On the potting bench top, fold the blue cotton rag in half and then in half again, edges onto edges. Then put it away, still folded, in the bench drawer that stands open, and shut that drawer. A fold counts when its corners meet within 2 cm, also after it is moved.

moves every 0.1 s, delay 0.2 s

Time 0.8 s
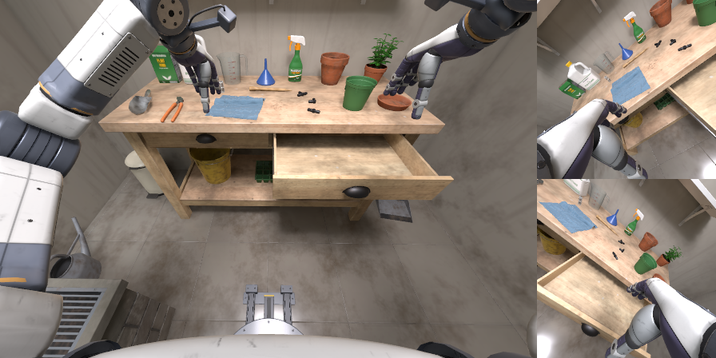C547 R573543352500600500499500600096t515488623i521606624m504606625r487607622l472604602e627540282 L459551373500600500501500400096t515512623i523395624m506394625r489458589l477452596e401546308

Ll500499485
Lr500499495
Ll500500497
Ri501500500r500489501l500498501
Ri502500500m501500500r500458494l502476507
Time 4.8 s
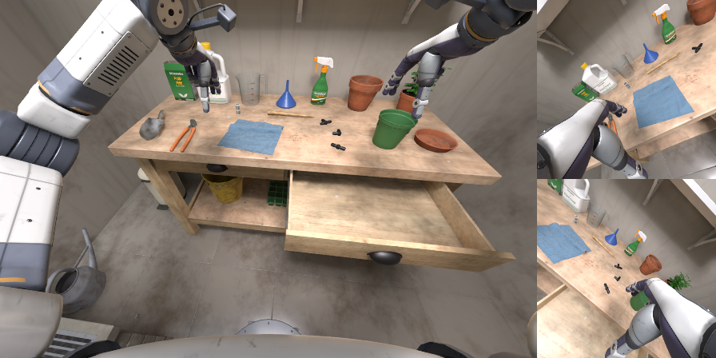C547 R573542352500600500499500600096t515488623i524605624m506606625r490540566l478539560e627539283 L459551374500600500501500400096t515512623i523394624m506394625r490460566l478461559e401546309

hold
hold
hold
hold
R499501502t500501500i500499500m500499500 L500501501t500499500i500501500m500501500
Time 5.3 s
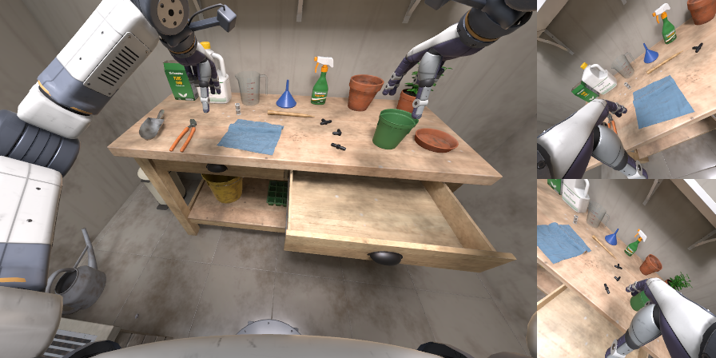C547 R573542352500600500499500600096t515488623i524605624m506606625r490540566l478539560e627539283 L459551374500600500501500400096t515512623i523394624m506394625r490460566l478461559e401545308

R494505504t500512501i500485501m500488500 L500504503500501500500t500488501i500515501m500512500
R486511509500501500500i500485501 L499509507500503500500
R475519516t500513501i500488500m500488500 L499517513500505500500t500487501i501512500m500512500
R466526523500501500500t500511500i500489500m500488500 L498522518500506500500t500489500i501511500m500512500
R461530527500502500500t500512500i500488500m500488500 L498526521500507500500t500488500i500512500m500512500
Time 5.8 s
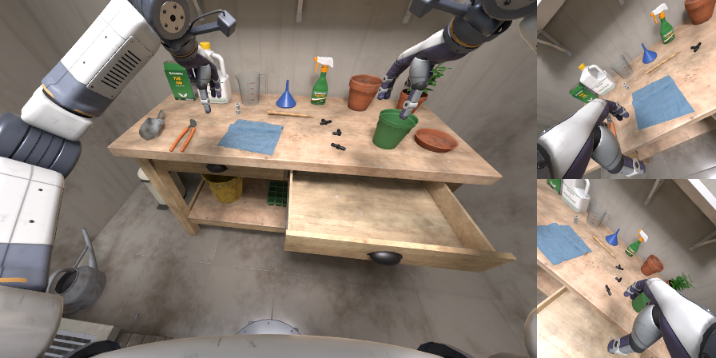C547 R567547355500600500500500600077t515501624i524590625m506594625r490540566l478539560e624540287 L459554376500600500497500400076t515499624i523410625m506406625r490460566l478461559e401548308

R460531527t500512500i500488500m500488500 L498526521500507500500t500488500i500512500m500512500
R459530526501502500500t500512500i500495500m500488500 L499526520501507500500t500488500i500505500m500512500
R460530526t500509500i500495500m500495500 L499525520501507500500t500491500i500505500m500505500
R460530526500502500500t500502500m500495500 L499525520500507499500t500498500m500505500
R460531526500502500500i500499500m500499500 L499526521500507499500i500501500m500501500
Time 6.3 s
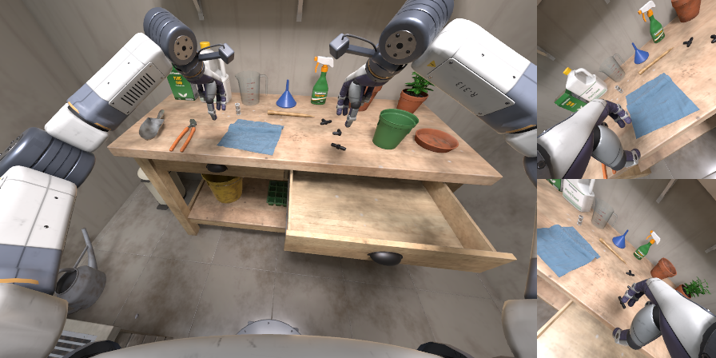C547 R547562369500600500503500600042t515519625i524576625m506576625r490540566l478539560e611544301 L458568387500600500485500401042t515481625i524424625m506425625r490460566l478461559e402555309

R460530526501502500500t500505499i500497499m500495499r500500499l500500499 L498526521501507500500t500494499i500503499m500505499r500500499
R461530526t500502500i500499500m500499500r500501500l501500500 L498526520501507500500t500498500i500501500m500501500r499500500
R460530526501502501500t500506499i500497499m500497499r500500499l500500499 L499525520501507500500t500494499i500503500m500503499r500500499
R460531526t500499500i500501500m500501500r500500501l500500501 L499525520501507500500t500501500i500500501m501499500r500500501
R460530526501502500500 L499525520500507500500i500499500
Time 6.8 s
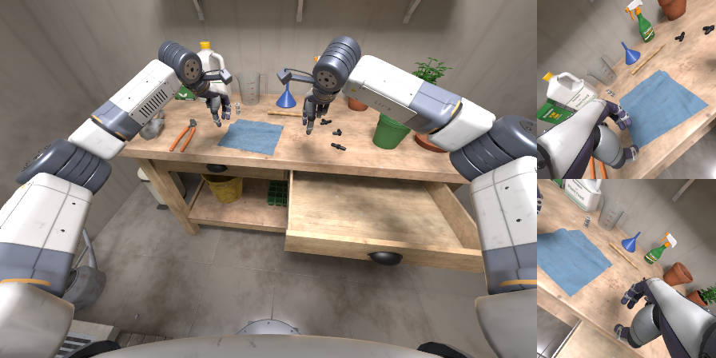C547 R526578382500600500506500600035t515522624i524572625m506572625r490540566l479539559e593549313 L457581398500600500472500404035t515478624i524428625m506428625r490460566l478461559e405561311

R460530526 L499526520500507500500i500499500
R461529526501502500500 L498525520501507500500
R463529525 L498524519501507500500
R471522519 L499519515501506500500
R480515513500501500500r500500499 L500513510500504500500
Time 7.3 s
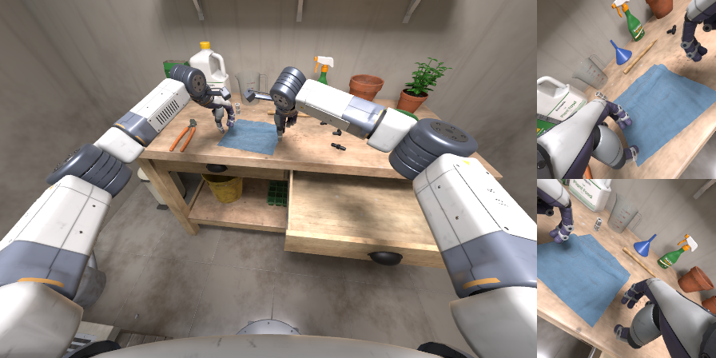C547 R505594395500600500509500600038t515521624i524573625m506573625r490540567l478539560e570554320 L456594408500600500460500408037t515479624i524427625m507427625r490460566l478461559e413565313

R491507507 L500506505
R497502502
hold
hold
R499505500501500500500 L498506499e495501497
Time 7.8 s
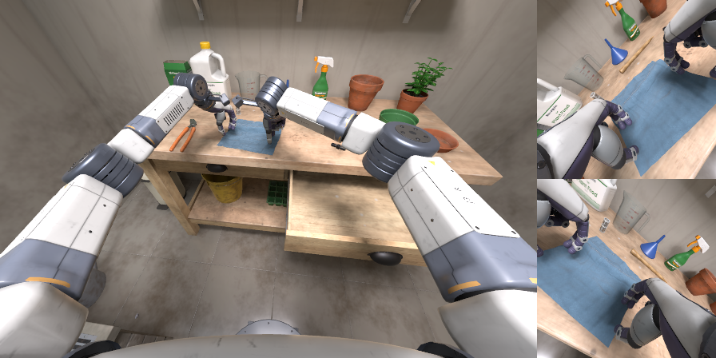C547 R499598398500600500510500600038t515521624i524573625m506573625r490540566l478539560e562556321 L456598411500600501457500410037t515479624i524427625m507427625r490460566l478461559e416565314

R497512499 L496512498500499500500e492503496
R495519498501499500500 L495518497e491508494
R495520498 L495520496501499500500e492512496
R497518499500499500500 L496518497
R498513500 L498513499
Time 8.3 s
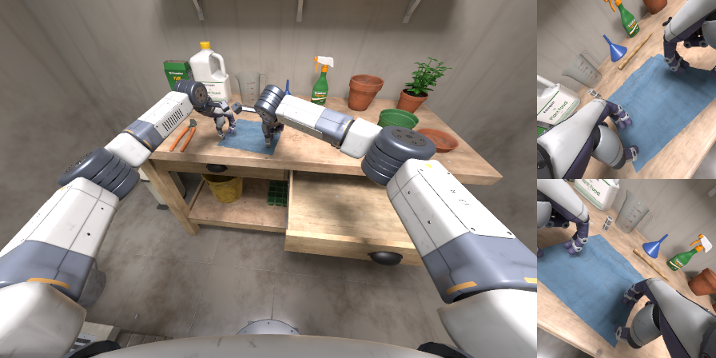C547 R498604398500600502509498600038t515521624i524573625m506573625r490540566l478539560e562559321 L454604409500600501458501409037t515479624i524427625m507427625r490460566l478461559e413568313

R499509500 L499509500
R500507499 L500507500
R500504500 L500504500
hold
hold
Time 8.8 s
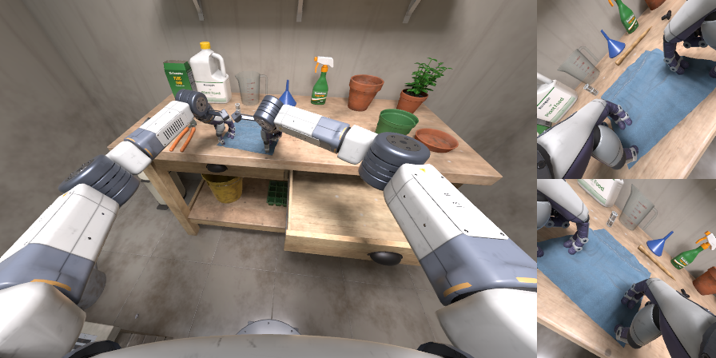C547 R497609398500600502509498600037t515521624i524573625m506573625r490540566l478539560e561561321 L454608409500600502458501409036t515479624i524427625m507427625r490460566l478461559e412571312

Lt501502501
R501503500t500499501 L500503500
R502503498500499500500 L501503496499498499500
R503502496500497500500t500498501 L502504492500497499500
R506503494500495500500 L503503486500495500500
R508502492500494500500 L505503482500494500500t501503500
R508502491500493500500t499497500 L505502480500493500500
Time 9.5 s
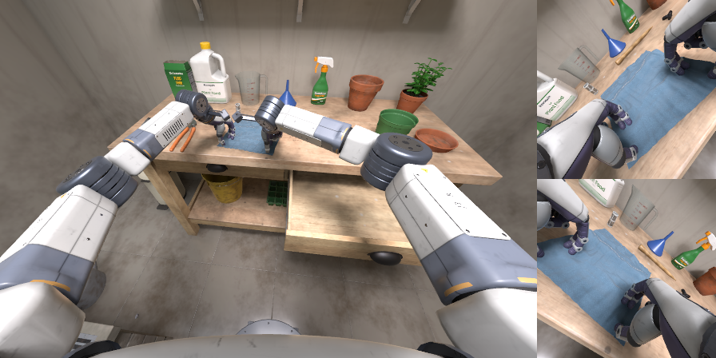C547 R498608397500600501506499600036t516522625i524573625m506573625r490540566l478539560e565561321 L455608407501600502460502408036t514478624i524427625m507427625r490460566l478461559e409572310

R508500491500493500500t498496500 L505500481499493500500t501503500
R506492495 L504492489
R504483502500498500500 L503484499500498500500
R504479515t500501500 L504479513t500499500
R504481524 L504481524
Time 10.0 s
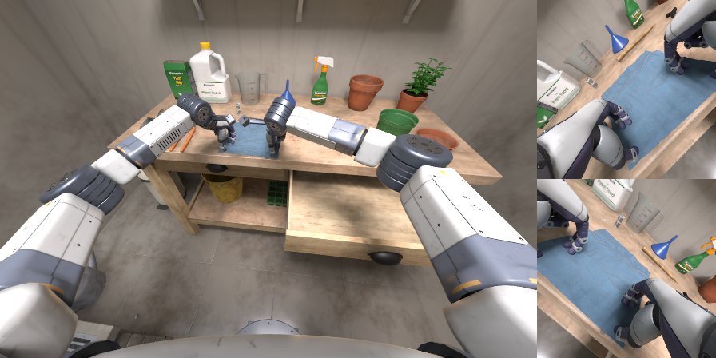C547 R501606393499600501496499600040t514519625i524573625m506573625r490540566l478539560e571560320 L457606399500600501470501405039t515481624i524427625m507427625r490460566l478461559e405572308

R504485525 L504485525
R503490520 L503489520
R502495510t500501500 L502494510
hold
R500499500
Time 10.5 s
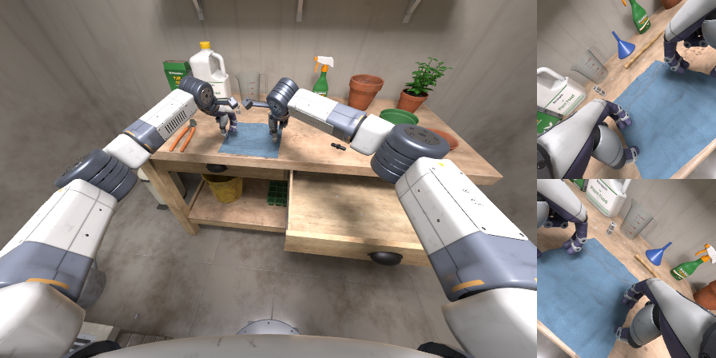C547 R503599403500600501496499600039t515520625i524573625m506573625r490540566l478539560e565556321 L458598409500600501470501405038t515480624i524427625m507427625r490460566l478461559e414566313

L499500500
hold
hold
R501504507 L500504507
R502509514499500500500 L501509515499500500500
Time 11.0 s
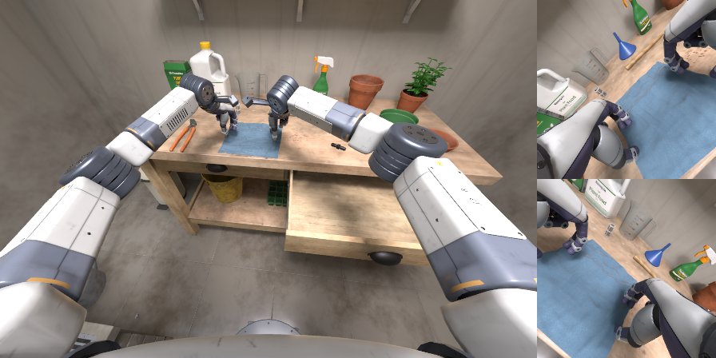C547 R503598403500600502496498600038t515520625i524573625m506573625r490540566l478539560e565556321 L458598409500600501470501405038t515480624i524427625m507427625r490460566l478461559e414567313

R503515521 L502515523
R504518523499500499500 L502517526499501500500
R504518517 L501518519
R502516510 L501515510
R501512504 L500512504
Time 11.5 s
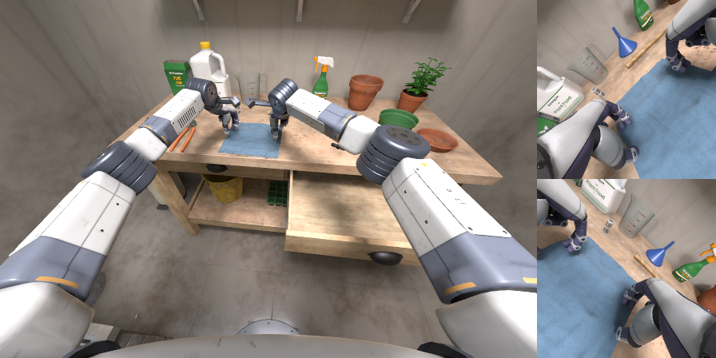C547 R505604412500600500496500600038t515520625i524573625m506573625r490540566l478539560e556558321 L459604418500600499469500405038t515480624i524427625m507427625r490460566l478461559e428564318

R499509501 L500509501
R500506500 L499506500
hold
Rt501500500 L500504501
hold
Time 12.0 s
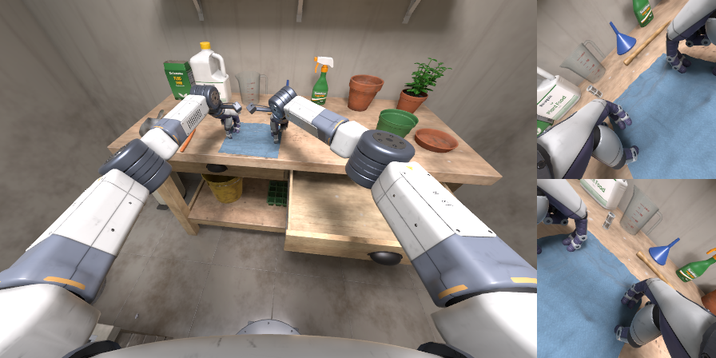C547 R505609414500600500496500600038t514521624i524573625m506573625r490540566l478539560e554560321 L459608420500600500469500405037t515479624i524427625m507427625r490460566l478461559e430565319

hold
R500504502t501505500i500496500m500496500 L500504502t500495500i500505500m500504500
R500504503 L501504503
R500504504m500496500 L501504504i500505500m500504500
R500504505t500505500i500496500m500496500 L501504504t500496500i500505500m500504500
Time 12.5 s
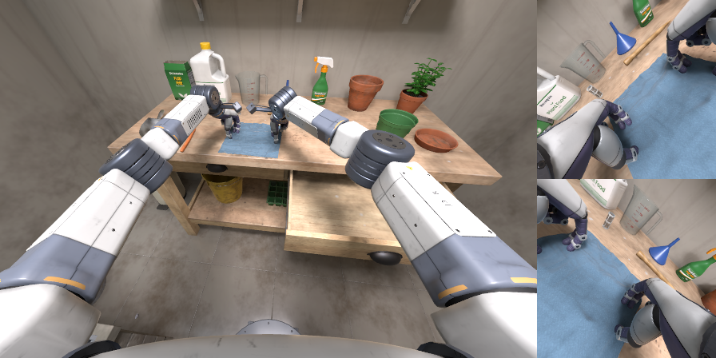C547 R505609414500600500496500600034t515522625i524571625m506571625r490540566l478539560e553560322 L459608421500600500469500405034t515478624i524430625m507429625r490460566l478461559e432565319

R500504505t500505500m500496501 L501504504t500496500i500505500m500504500
R500504505t500505500i500496501m500496501 L501504504t500496500i500505500m500504500
R500504505t500506500i500496501m500495500 L501504505t500495500i500505500m500504500
R500504505t500506500i500495500m500494500 L501504505t500495500i500505500m500504500
R500504505t500506500i500494500m500494500 L501504505t500495500i500506500m500504500
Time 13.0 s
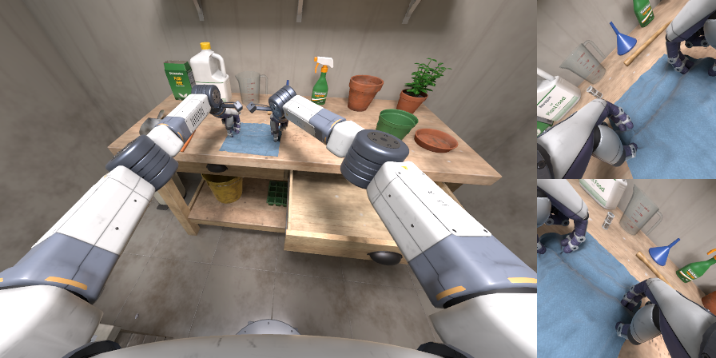C547 R505608416500600500496500600023t515527625i524565626m506564626r490540566l478539560e550560321 L460608422500600500469500405022t515474624i524437626m507436625r490460566l478461559e436562320

R500504505t500506500i500494500m500495500 Lt500495500i500506500m500504501
R500504505t501507500i500494500m500494500 L501505504t500495500i500506500m500504501
R500504504t500507500i500494500m500494500 Lt500494500i500506500m500505500
R500504504t501507499i500494499m500494499 L501505502499500501500t500494500i500506500m500506500
R501504505t501508499i500494499m500494499 Lt501494500i500507499m500506500
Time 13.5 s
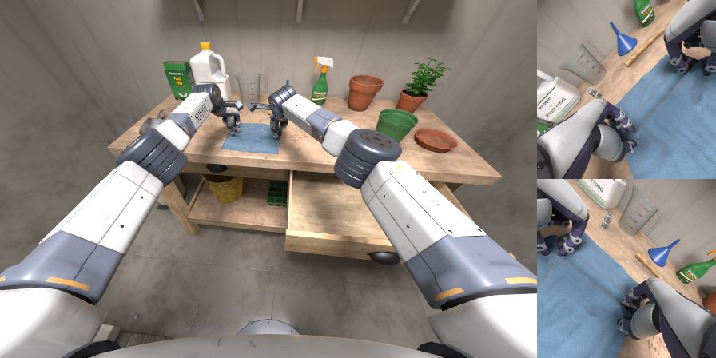C547 R505608418500600500496500600006t514535625i524556626m506555626r490540566l478539560e547559321 L460608424501600500469500405008t515467625i524446626m507442626r490460566l478461559e443559321

Rt500508499i500494499m500494499 Lt500493499i499506498m500506499
Rt500503499 Lt501492499m500506499
Rt500507498i499498499m500497498l500500499 Lt501493498m499503499r500500499
Rt501514496i498495498m499494497r500500498l500500498 Lt502486495i498506498m499505497r500500498l501499498
Rt501521493i497492497m499491495r500500497l501500497 Lt502479492i497509496m498509495r500500497
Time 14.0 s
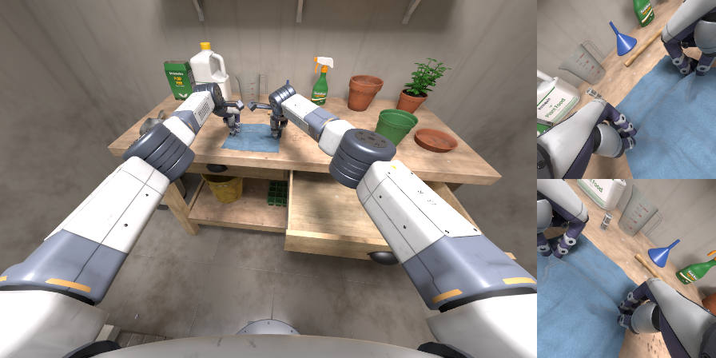C547 R505608419500600500496500600000t515537626i525550626m506550626r490540566l478539560e545559321 L460608424500600500469500405000t514464626i524451625m507449626r490460566l478461559e445557321

Rt502522492m499490495r500500497 Lt503478492i496510496r500500497l501499497
Ri497491496r500500497l501501497 Lr500500497
Rr500500497 Lr500500497l500500498
Rr500500497l501500498 Lr500500497l500500498
R500503501r500500497l500500498 L498503502500500500500r500500497l500500498e491505499
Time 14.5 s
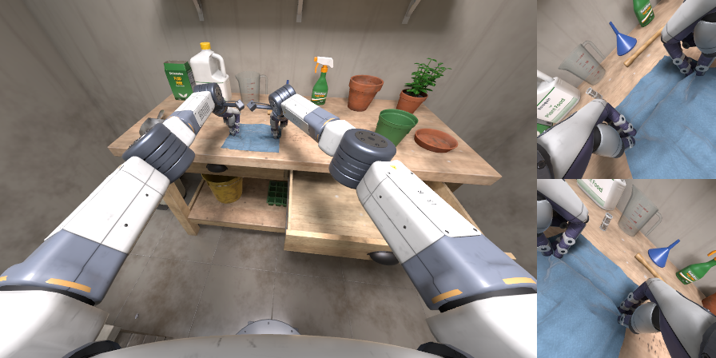C547 R505608418500600500496500600000t515539625i524551626m506551626r490540562l479540556e545559321 L460608424500600500469500405000t514463625i523451625m505450625r490460562l479460556e445557321

R500497500501500500500l500500498 L498498501501500500500r500499497l500499498e476511498
R500488499502500500500r500501498l500500498 L498489499503500499500r500499497l500499498
R500474498505500500500l500501498 L498475497505500498500l500499498
R500465497507500501500r499501498 L499465496507500497500r500499498l500499498
R501462500509500501500r499501499 L499461498509499497500
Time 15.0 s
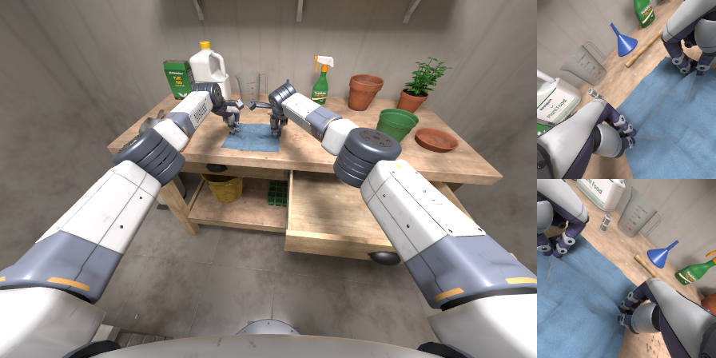C547 R505605418500600502496498600000t515539625i524551626m506551626r491540558l479540553e550557321 L460605423500600503469503405000t513463625i523451625m505450625r490459558l478459552e433562318

R501464506512499501500l500501499 L499463503511498496500r499499499
R500467512515497501500r500502499 L499467508513498495500r499498499
R500469516516496501500e512497500 L498470512515497495500
R501470518517496501500 L499471512517496495500
R501475515517497501500 L499474509517496495500
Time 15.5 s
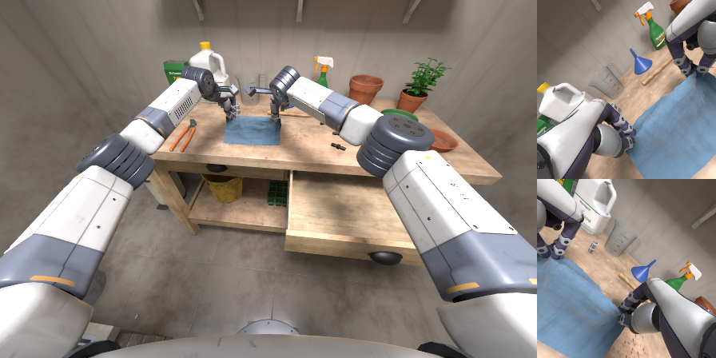C547 R505587422498597524494476597000t515539625i524551626m506551626r490542556l478541551e560552321 L460587425506597522472523407000t513463625i523451625m505451625r490457556l478458551e421562316

R500486504516497501500 L498486500515497496500
R499499492513498501500 L498500489513498496500
R499513481509499501500 L498513479509499497500e467523483
R498521474506499501500 L498521473505500498500
R498525471504500500500 L497524472503500499500
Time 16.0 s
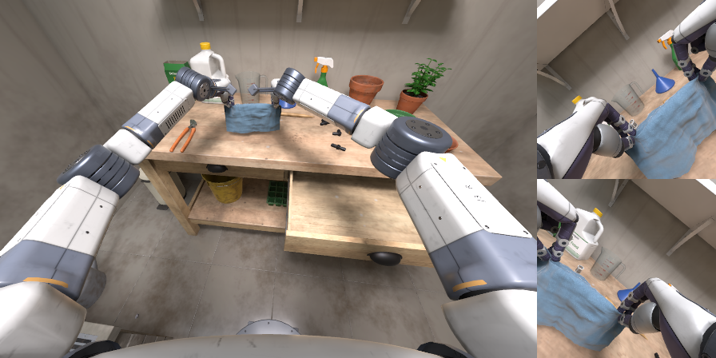C547 R504579425495587548490451587000t515539625i524551626m506551626r490543556l478541551e570555320 L459579426511587547480549415000t514463625i523451625m505451625r490457556l478458551e409570311

R498525471503500500500 L498525471503500499500
R498525471502500500500 L498525471503500499500
R498524471502500501500e516503495 L497524471
R496522471502500500500e510474499 L497523471502501500500
R496522470502500500500e502451501 L498522470
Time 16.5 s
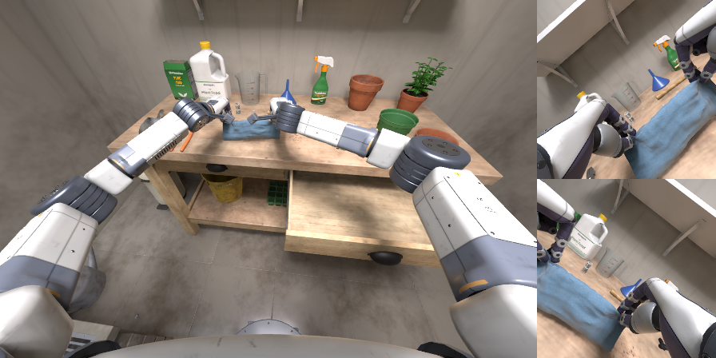C547 R503591410494584554490446583000t515539625i524551626m506551626r490543556l478541551e580562317 L458591411512584553481554418000t514463625i523451625m505451625r490457556l478458551e397581300

R498522470e490442502 L498523470501500499500
R499521473500500500500e480444501 L498520473501500499500
R500516480500500500500e478457500 L498516480501500500500
R501511487e482472499 L499511487
R501505494e490485499 L500505494500500500500
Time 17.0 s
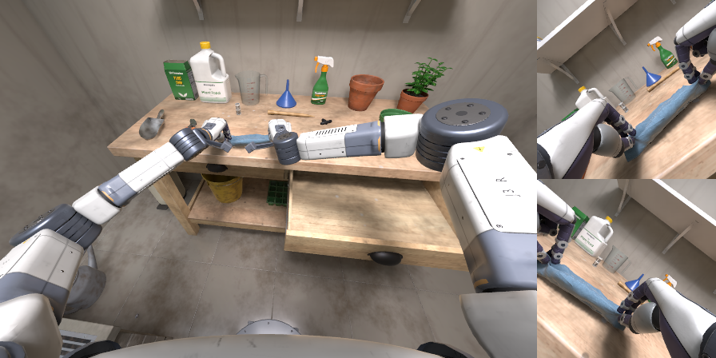C547 R502602395493582557490443581000t515539625i524551626m506551626r490543556l478541551e575538318 L457602397513582555481557420000t514463625i523451625m505451625r490457556l478458551e390590290

Re497496500
hold
hold
hold
hold
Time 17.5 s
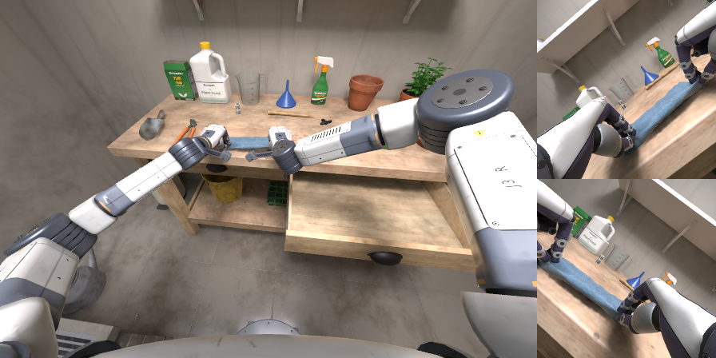C547 R502604393493582557490443581000t515539625i524551626m506551626r490543556l478541551e573534318 L457604394513582555481557420000t514463625i523451625m505451625r490457556l478458551e389591288

Rt501517493i498494497m499493495r500500501l500500501 Lt503483494i498506497m501505497r500501501l500500501
Rt501504497i500503499m500503498r500497503l501499503 Lt502495497i500496500m501495499r500500503
Rt500492499i500513501m500511499r500497506l501498507 Lt502506499i500492499m501487500r500501506l501502504
Rt500489500i500512500m500513500r500499505l500499505 Lt502508499i501484501m500486500r500502506l501503507
Rt499488501i500510500r500500504l500499502 Lt501510501i500484500m500490501r500501504l501502506
Rt500494500i500503499l500500502 Lt500505501i500491500r500500502
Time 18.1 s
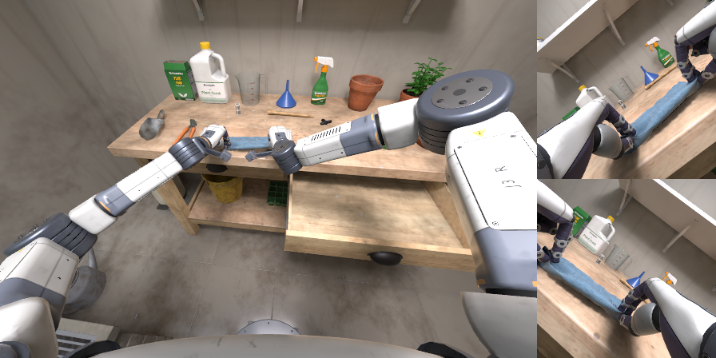C547 R502604393493582557490443581007t515537624i524559626m506558625r490540561l479540556e573534318 L457604394513582555481557420005t515465624i523447625m506442625r490458560l478460554e389590288

Rt500498500i500501500m500501500r500500502 Lr500500502l500500502
Rr500500502 Lr500500502
Rr500500502l500500501
Lr500501501
Rr500500501
Lr500501501
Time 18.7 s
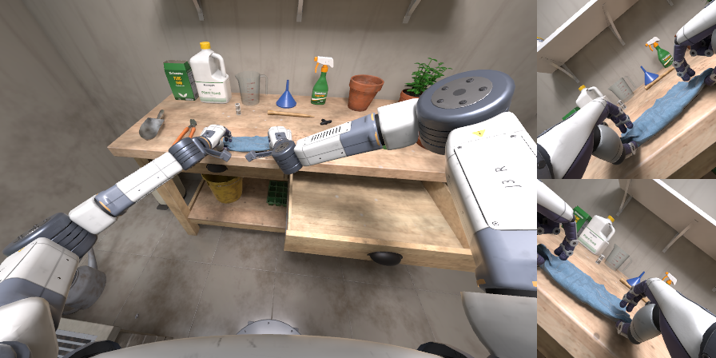C547 R502604393493582557490443581022t515528624i524565625m506565625r490540566l478540559e573534318 L457604394513582555481557420022t515472625i523435625m506435625r490460565l478461560e389590288

R500499495 L500499495
R499497488 L499497488
R501488482497499500500 L496489482497501501500
R505479479493497499500 L492479480493503502500
R510472484488495498500 L488471486489505504500
R513468491484494497500e522467481 L486468493485506505500
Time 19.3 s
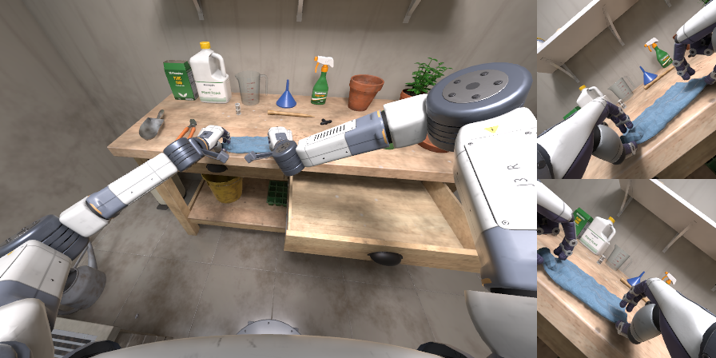C547 R503599386493585553488447584022t515528624i524565625m506565625r490540566l478540559e577529315 L456600388513585552479553418022t515472625i523435625m506435625r490460566l478461560e385587286

R512471496485494498500e519475483 L488471497486506504500
R509479498489496499500 L492478498489505503500
R504489499494498499500 L496489499493503502500
R501495500 L498495500
hold
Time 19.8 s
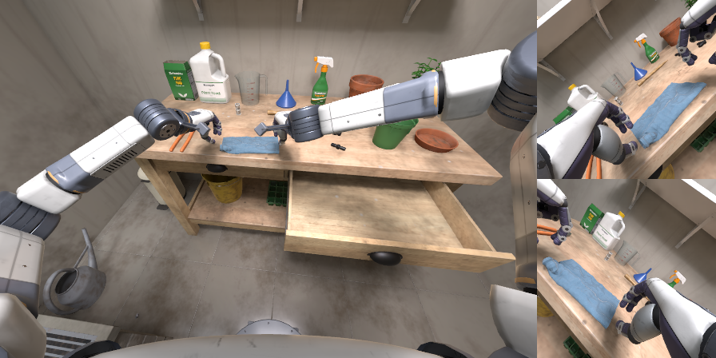C547 R508587383492594534480465592022t515528624i524565625m506565625r490540566l478540559e584517308 L450588385511594532469534411022t515472625i523435625m506435625r490460566l478461560e382572290

hold
L502503504497499501500t500502500i500498500m500498500
L504506507493497502500t500511500i500489500m500489500
L506510511488496503500
L507513513485495505500
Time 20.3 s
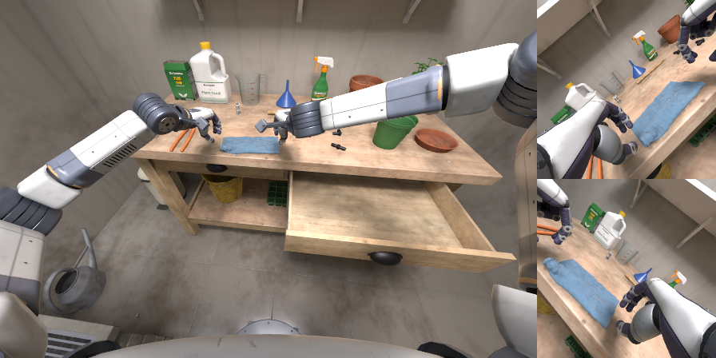C547 R508587383493594533479466592022t515528624i524565625m506565625r490540566l478540559e584516308 L451589386509596528470529409029t515475625i523431625m506431625r490460566l478461560e384572293

L507514513483494505500
L507515510484494505500
L505519503490497504500
L502523496496499502500
L499523491e494508494
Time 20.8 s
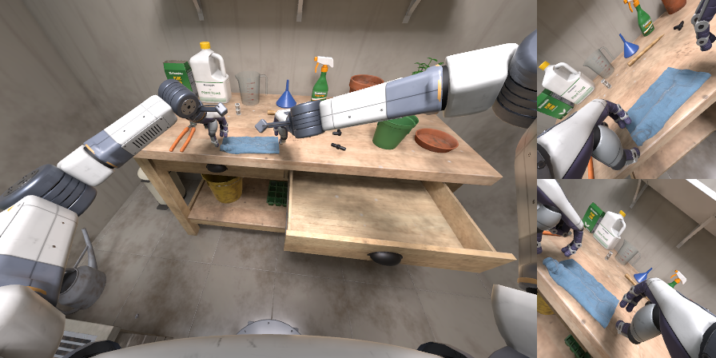C547 R508587383493594533479466592022t515528624i524565625m506565625r490540566l478540559e584516308 L454597390501600502477503403043t515483625i523424625m506424625r490460566l478461560e396569303

L499519490e491506492
L500516489
L501515489
L500512491
L500507494
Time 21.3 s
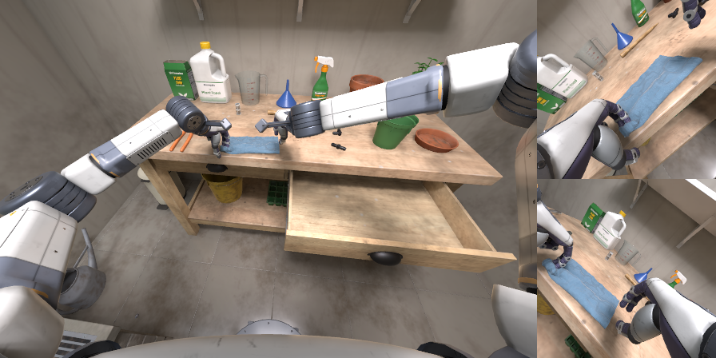C547 R508587383493594533479466592022t515528624i524565625m506565625r490540566l478540559e584516308 L454606385500600502477502403043t515483625i523424625m506424625r490460566l478461560e393573300

L500504496
hold
L500501500
Li501500500
hold
Lm501499500
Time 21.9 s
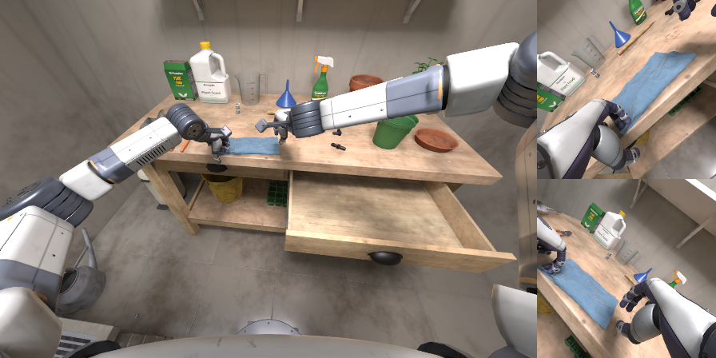C547 R508587383493594533479466592022t515528624i524565625m506565625r490540566l478540559e584516308 L454608383500600502477502403044t515483625i524424625m506424625r490460566l478461560e392574299

hold
L500497500
L500492500
L499484500501501499500
L499478500503502499500m499500500
L496470501507505498500
L495466502511508497500
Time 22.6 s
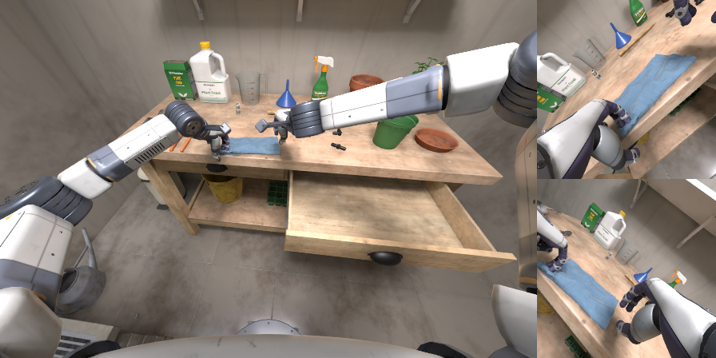C547 R508587383493594533479466592022t515528624i524565625m506565625r490540566l478540559e584516308 L454604383501600503476503403044t515483625i524424625m507423625r490460566l478461560e391572299

L494469502512509496500
L495476502509507497500
L497487502505504498500
hold
L500500500
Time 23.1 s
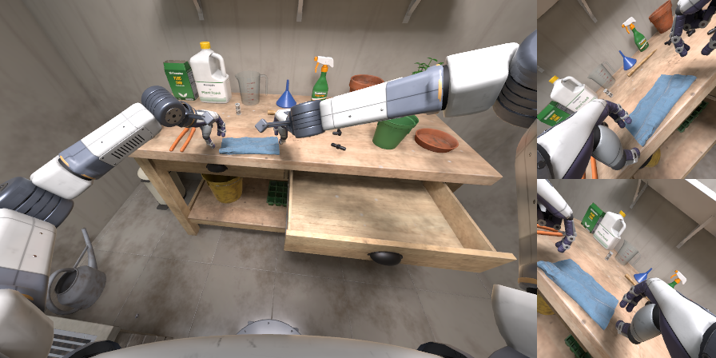C547 R508587383493594533479466592022t515528624i524565625m506565625r490540566l478540559e584516308 L452589385507598519465520408044t515483625i524424625m506423625r490460566l478461560e386570295

hold
hold
L500500500 B500500494
B500500482
B500500467
B500500453
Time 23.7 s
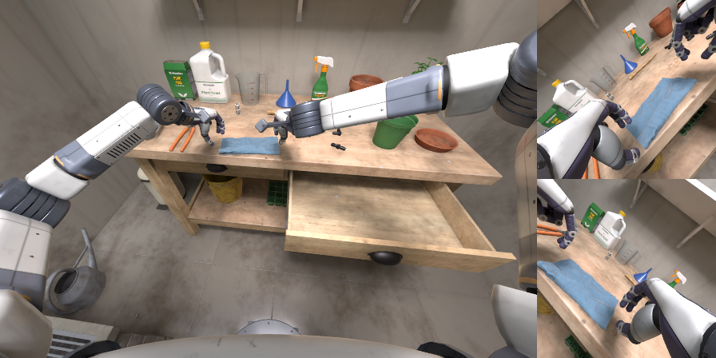C547 R508587383493594533479466592022t515528624i524565625m506565625r490540566l478540559e585516307 L452589385508598520465521409044t515483625i524424625m506423625r490460566l478461560e387570296

B500500441
B500500432
B500500427
B500500424
B500500425
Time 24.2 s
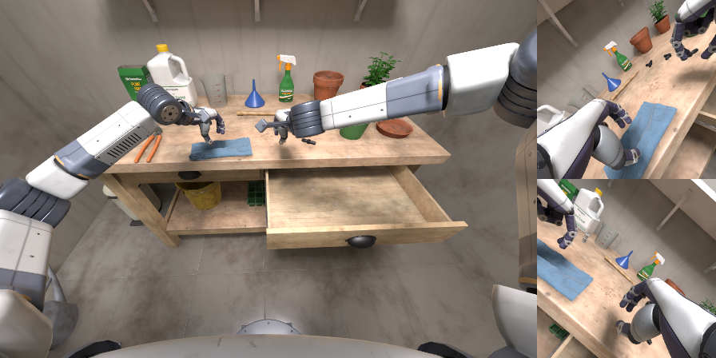C547 R508587383493594533479466592022t515528624i524565625m506565625r490540566l478540559e587516305 L452589385508598519465521409044t515483625i524424625m506423625r490460566l478461560e388570298

B500500429
B500500437
B500500447
B500500461
B500500476
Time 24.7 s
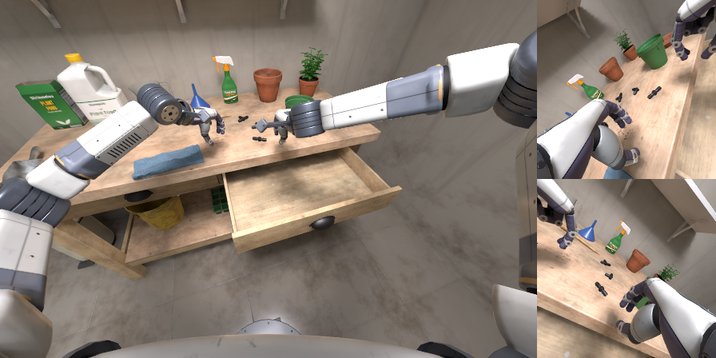C547 R508587383492594533479466592022t515528624i524565625m506565625r490540566l478540559e585516306 L452589385507598519465521409044t515483625i524424625m506423625r490460566l478461560e387570296

B500500490
hold
hold
hold
hold
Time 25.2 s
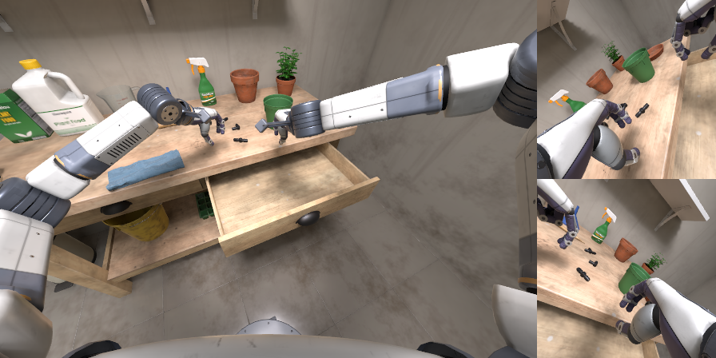C547 R508587383493594533479466592022t515528624i524565625m506565625r490540566l478540559e584516308 L452589385508598520465521409044t515483625i524424625m506423625r490460566l478461560e386570294

R502500500 L499500500
R507498497 L493501498500502501500
R516497494499501500500 L484502496499505501500
R530494490498503500500e531504487 L472503492498508502500
R541491486497503500500e540504481 L463504489497511502500
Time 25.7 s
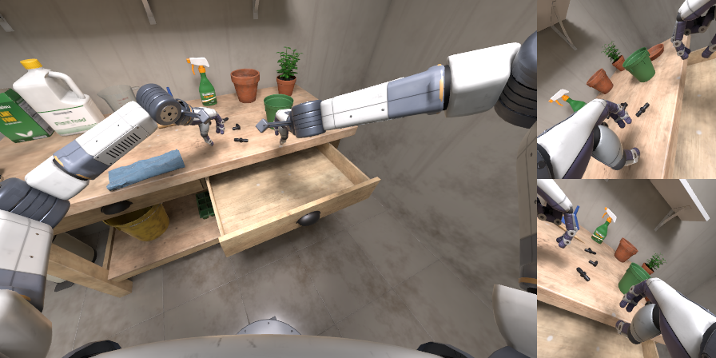C547 R510587382493594533479466592022t515528624i524565625m506565625r490540566l478540559e587516306 L450589384507598519463521409044t515483625i524424625m506423625r490460566l478461560e384570293

R548491484497503500500e545506476 L458505488497513503500
R548490484497503499500e543507473 L458505488497513503500
R548491484497504499500 L456507488496513503500
R547490485497504500500e538509469 L456506488496513503500
R548490485497504500500e538513467 L456505488497513503500
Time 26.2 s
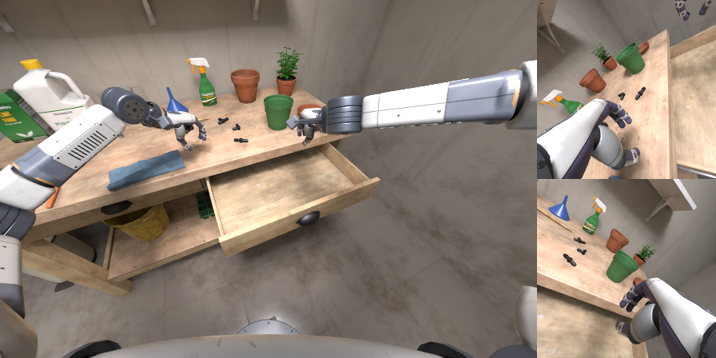C547 R532582375495595529485470594022t515528624i524565625m506565625r490540566l478540559e608519294 L430592378506599513445514418044t515483625i524424625m506423625r490460566l478461560e375568282

R549491484497504499500 L456506488497513504500
R549491484497503499500 L456506488497514504500
R548490484497503500500e530519464 L456506488497514503500
R546491485497504500500 L457506488497513503500
R545492485497504499500 L460506489497512503500
